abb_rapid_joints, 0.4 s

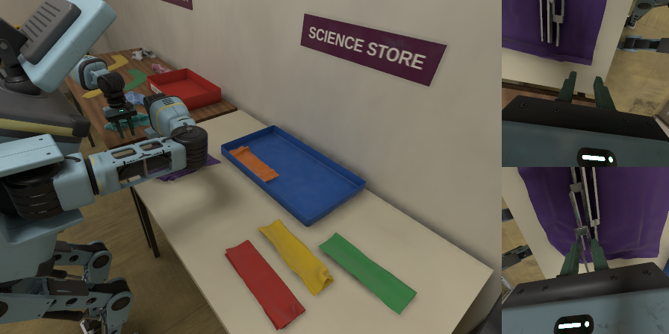R joints 114 8 -90 93 84 -89 -7, 459 38 74, 0 2 -100, 100 5 0, 22. L joints 136 60 -111 131 95 -72 -25, 388 225 100, -1 -15 -99, -100 7 0, 32. Torso joints 368. Base. Camera 105 -842 714, 53 58 -62, 75 -66 2
T_ROB_R: MoveAbsJ [114.4,8.2,-90.0,93.4,84.5,-88.6,-7.3], vmax, fine, tool0;
T_ROB_R: g_MoveTo 22.4;
T_ROB_L: MoveAbsJ [135.8,60.2,-111.0,131.1,95.3,-72.1,-25.4], vmax, fine, tool0;
T_ROB_L: g_MoveTo 32.5;
Set_torso [368.4];
Set_base [0.0,0.0,0.0];

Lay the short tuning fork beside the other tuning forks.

T_ROB_R: MoveAbsJ [112.8,-0.3,-90.7,84.7,82.6,-88.3,-4.7], vmax, fine, tool0;
T_ROB_R: g_MoveTo 17.8;
Set_base [0.0,-0.1,0.0];
